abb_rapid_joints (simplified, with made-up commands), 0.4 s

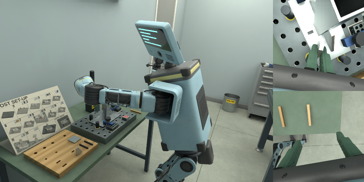R joints 109 95 -76 128 95 -93 27, 343 -435 204, 14 2 -99, 13 -99 0, 79. L joints 111 24 -100 70 117 -80 -87, 547 101 109, -24 -29 -93, -78 63 1, 7. Torso joints 456. Base. Camera -217 1086 719, 40 -85 -35, -89 -45 6
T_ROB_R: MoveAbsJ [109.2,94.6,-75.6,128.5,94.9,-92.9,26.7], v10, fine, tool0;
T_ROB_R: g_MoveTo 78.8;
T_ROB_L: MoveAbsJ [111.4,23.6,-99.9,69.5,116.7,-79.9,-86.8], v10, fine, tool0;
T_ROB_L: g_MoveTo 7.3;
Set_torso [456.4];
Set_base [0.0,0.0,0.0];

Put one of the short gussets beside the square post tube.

T_ROB_R: MoveAbsJ [109.1,94.6,-75.8,128.4,94.8,-92.7,26.7], v10, fine, tool0;
T_ROB_L: MoveAbsJ [109.5,7.6,-98.9,49.1,114.8,-93.1,-118.4], v300, fine, tool0;
T_ROB_L: g_MoveTo 0.0;
Set_torso [457.4];
